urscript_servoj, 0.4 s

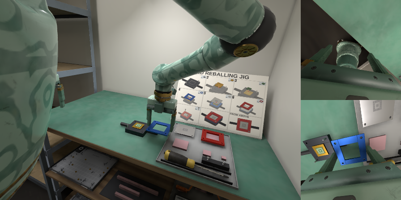R joints 32 67 -62 97 86 -76 80, 351 -416 882, 0 0 -100, -49 -87 0, 89. L joints 47 14 -65 92 89 -123 106, 408 45 952, 0 0 -100, 0 -100 0, 110. Torso joints 465. Base. Camera -174 -303 1190, 93 -12 -35, -11 -99 5
servoj([0.5548, 1.1765, -1.0811, 1.6904, 1.4983, -1.3195, 1.3943]) # right
rq_move(48) # right
servoj([0.8169, 0.2473, -1.1260, 1.5995, 1.5470, -2.1550, 1.8551]) # left
rq_move(0) # left
set_torso([0.465])
set_base([0.000, 0.000, 0.0000])

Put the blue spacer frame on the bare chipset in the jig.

servoj([0.6943, 0.9826, -1.1381, 1.6185, 1.4932, -1.4676, 1.5403]) # right
rq_move(68) # right
servoj([0.8169, 0.2479, -1.1259, 1.6009, 1.5477, -2.1554, 1.8560]) # left
set_base([0.000, 0.000, -0.0001])
